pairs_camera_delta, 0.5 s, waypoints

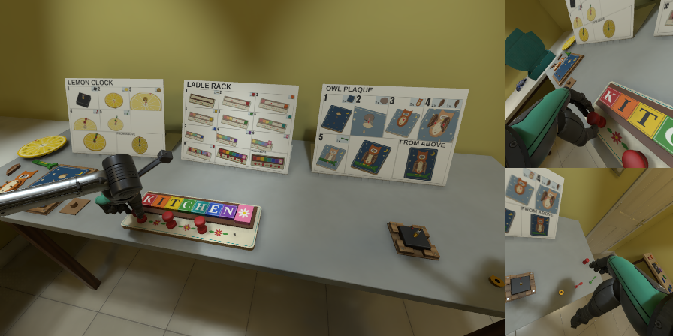R 480 46 274, 2 78 63, 84 -36 41, 96, tips 15 -12 123, 21 106 124, 4 106 125, -13 107 122, -28 104 102. L -315 117 557, 0 76 65, 83 36 -42, 24, tips 15 -28 123, 23 -67 124, 6 -66 124, -10 -40 65, -22 -39 59. Base. Head 11 32. Camera 493, -3 -77 -63

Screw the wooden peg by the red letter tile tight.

R: position x=-1 y=+0 z=-1 thumb thumb_x=+0 thumb_y=+0 thumb_z=+0 | L: position x=+0 y=+0 z=+1 rotation rx=-0.1 ry=+9.0 rz=+7.9 grip=-22 thumb thumb_x=+2 thumb_y=-28 thumb_z=-10 index index_x=-2 index_y=+17 index_z=-5 middle middle_x=+0 middle_y=+12 middle_z=-4 ring ring_x=+0 ring_y=+0 ring_z=-5 little little_x=+1 little_y=-1 little_z=-4 | base forward=+0 left=+0 turn_left=+0.0 | head pan=+0.9 tilt=-1.0
